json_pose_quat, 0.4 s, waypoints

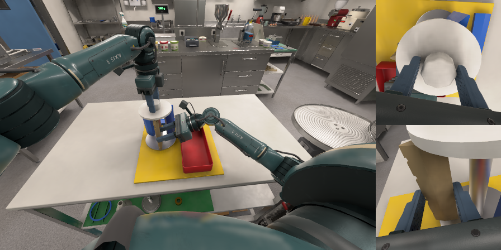R 489 -66 974, 25 90 -34, 96 -27 1, 41. L 545 -73 1079, 0 -1 -100, 90 -44 0, 51. Base. Camera 107 -31 1364, 68 -27 -68, -37 -93 0
{"right": {"position": [0.489, -0.066, 0.974], "rotation": [0.345, -0.651, -0.497, -0.457], "gripper": 0.041}, "left": {"position": [0.545, -0.073, 1.079], "rotation": [0.004, 0.850, 0.527, -0.003], "gripper": 0.051}, "base": [0.000, 0.000, 0.000]}

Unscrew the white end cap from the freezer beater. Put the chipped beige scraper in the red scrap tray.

{"right": {"position": [0.489, -0.067, 0.974], "gripper": 0.031}, "left": {"position": [0.545, -0.073, 1.080], "rotation": [0.003, 0.994, 0.105, 0.001]}}
